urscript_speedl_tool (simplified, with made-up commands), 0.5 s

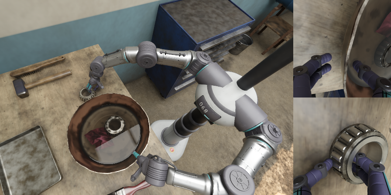R -193 693 375, -30 91 -29, -66 -42 -63, 15, tips 0 -17 94, 8 10 97, -8 10 97. L 48 630 43, -28 91 29, -64 -40 65, 26, tips 0 19 96, 8 -18 97, -8 -18 97. Camera 710, 12 88 45, 99 -14 0

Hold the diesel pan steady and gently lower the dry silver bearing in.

right: speedl(in_tool([0.002, 0.019, -0.048, 0.00, 0.00, 0.00]), a=5)
right: rq_move(255)
right: set_thumb([0.000, -0.002, 0.002])
right: set_index([0.000, -0.002, -0.001])
right: set_middle([0.000, -0.003, -0.001])
left: speedl(in_tool([0.000, 0.000, 0.000, 0.00, 0.00, 0.00]), a=5)
left: rq_move(217)
left: set_thumb([0.000, -0.015, -0.001])
left: set_index([0.000, 0.015, -0.001])
left: set_middle([0.000, 0.015, -0.001])
